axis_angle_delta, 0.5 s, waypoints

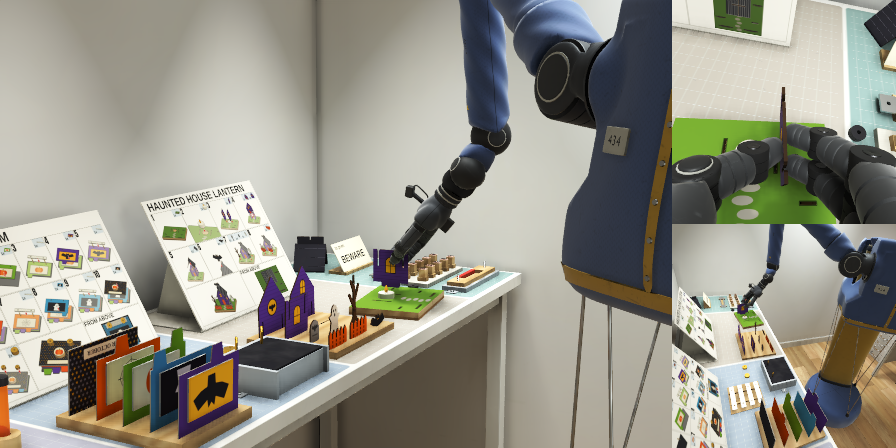R 76 -888 95, 39 -50 -77, -74 -67 6, 0, tips 0 -11 176, 15 9 177, -15 10 177. Base. Camera 1144 1125 551, -41 -90 -17, -91 41 0

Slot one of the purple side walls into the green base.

position: 0.1 0.0 -0.2; rotation: -0.40 -0.92 -0.03 0.5; thumb: 0.0 1.0 -0.5; index: 0.0 -0.7 -0.3; middle: 0.0 -0.9 -0.4
base: 0.0 0.0 0.0
